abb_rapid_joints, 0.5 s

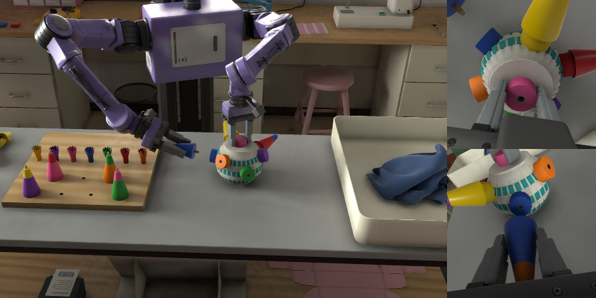R joints 131 55 19 117 57 -26 54, 508 -151 74, 42 81 -40, 84 -52 -18, 39. L joints 107 1 70 52 83 103 20, 601 -2 133, 1 0 -100, -10 100 0, 40. Torso joints 627. Base. Camera 1866 -440 940, -81 25 -53, 29 96 0
T_ROB_R: MoveAbsJ [130.7,55.1,18.7,116.7,57.3,-26.5,54.2], vmax, fine, tool0;
T_ROB_R: g_MoveTo 39.3;
T_ROB_L: MoveAbsJ [106.6,0.9,69.5,51.6,83.3,102.6,20.3], vmax, fine, tool0;
T_ROB_L: g_MoveTo 40.1;
Set_torso [626.8];
Set_base [0.0,0.0,0.0];

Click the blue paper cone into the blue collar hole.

T_ROB_R: MoveAbsJ [126.3,52.4,23.4,113.9,59.2,-26.1,53.7], vmax, fine, tool0;
T_ROB_R: g_MoveTo 36.4;
T_ROB_L: MoveAbsJ [106.0,0.8,69.5,51.3,83.4,102.3,20.2], vmax, fine, tool0;
T_ROB_L: g_MoveTo 32.3;
Set_base [0.1,0.0,0.0];
